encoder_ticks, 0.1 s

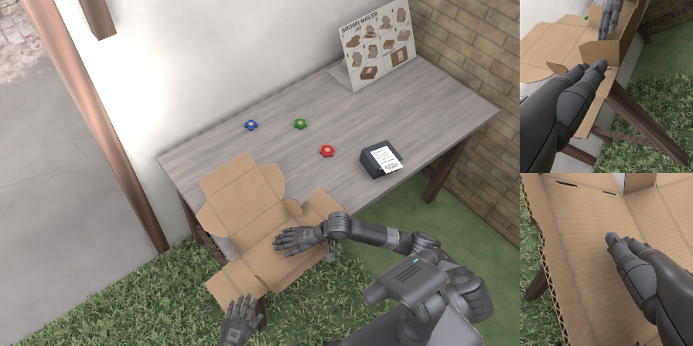R joints 48 24 -49 105 46 -76 4, 475 -22 771, 0 -2 -100, 61 79 -1, 30, tips 56 104 74, 27 143 97, 4 153 101, -18 145 97, -40 123 85. L joints -26 44 30 134 82 -62 -33, 323 292 809, 19 -18 -96, -70 67 -26, 30, tips 56 -104 75, 27 -144 97, 4 -154 102, -18 -145 97, -40 -123 85. Torso joints 216. Base. Camera -30 385 2153, 52 -26 -81, -48 -87 -3
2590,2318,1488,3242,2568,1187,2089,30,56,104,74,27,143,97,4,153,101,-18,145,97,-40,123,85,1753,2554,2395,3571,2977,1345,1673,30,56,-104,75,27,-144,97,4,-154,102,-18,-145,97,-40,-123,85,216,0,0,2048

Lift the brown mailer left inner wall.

2597,2312,1481,3230,2574,1169,2087,15,56,103,75,27,143,97,6,143,111,-17,145,98,-40,123,85,1681,2460,2418,3605,2920,1390,1662,30,56,-104,75,27,-143,97,4,-153,102,-18,-145,97,-40,-123,84,216,0,0,2048
